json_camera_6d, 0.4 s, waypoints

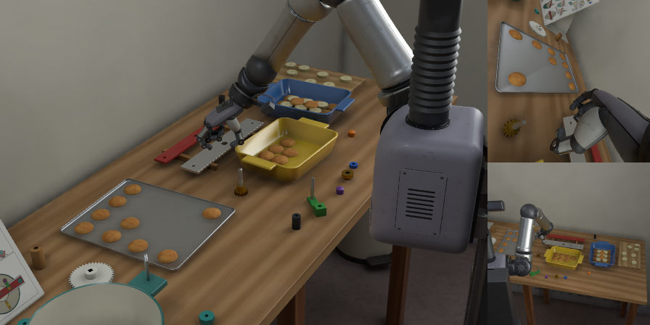R -49 -29 1534, 4 87 50, -99 10 -10, 24, tips 14 14 91, 13 65 91, 6 37 62, -8 34 55. Base. Camera 822, -3 -87 -49
{"arm": {"position": [-0.049, -0.029, 1.534], "rotation": [0.138, 0.488, -0.862, -0.990, 0.100, -0.102], "gripper": 0.024, "thumb": [0.014, 0.014, 0.091], "index": [0.013, 0.065, 0.091], "middle": [0.006, 0.037, 0.062], "ring": [-0.008, 0.034, 0.055]}, "base": [0.000, 0.000, 0.000]}

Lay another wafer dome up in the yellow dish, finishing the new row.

{"arm": {"position": [-0.178, 0.026, 1.447], "rotation": [0.121, 0.488, -0.864, -0.992, 0.088, -0.089], "gripper": 0.024, "thumb": [0.014, 0.014, 0.091], "index": [0.013, 0.065, 0.091], "middle": [0.006, 0.037, 0.062], "ring": [-0.008, 0.034, 0.055]}, "base": [0.000, 0.000, 0.000]}
